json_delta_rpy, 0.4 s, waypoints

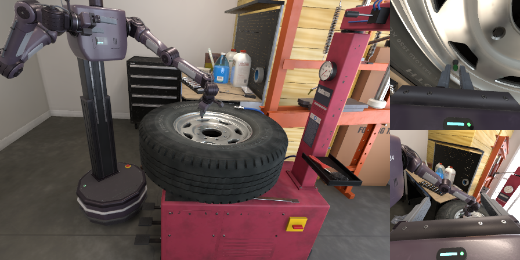R 377 -120 1376, 0 100 -7, 94 2 34, 110. L 561 368 910, -43 27 -86, 11 -93 -34, 19. Camera 1366 -640 1398, -59 69 -43, 74 67 6

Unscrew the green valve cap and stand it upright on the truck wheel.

{"right": {"position": {"x": 0.1, "y": 0.0, "z": 0.0}, "rotation": {"roll": 0.0, "pitch": -0.1, "yaw": 0.0}}, "left": {"position": {"x": -0.1, "y": 0.0, "z": 0.0}, "grip": 0.00}}
